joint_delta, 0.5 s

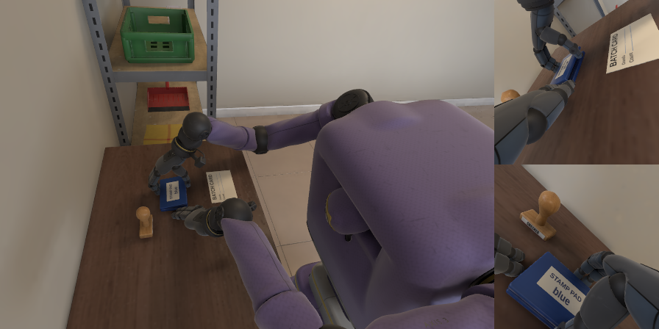R joints 53 31 -25 102 33 -100 28, 588 -270 22, -13 -1 -99, 99 -1 -13, 68, tips 18 -1 105, 26 83 107, 7 83 107. L joints 95 5 -98 87 -121 52 -135, 523 -114 -9, 1 -1 -100, -67 74 -1, 26, tips 51 -88 63, 26 -130 85, 7 -130 85. Torso joints 253. Camera 563 302 607, -23 -71 -66, -97 23 9

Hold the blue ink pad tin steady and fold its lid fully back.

R665463407258624391472485t499508501i500494500m500497500 L506503503505506504498499i500501500m500500500
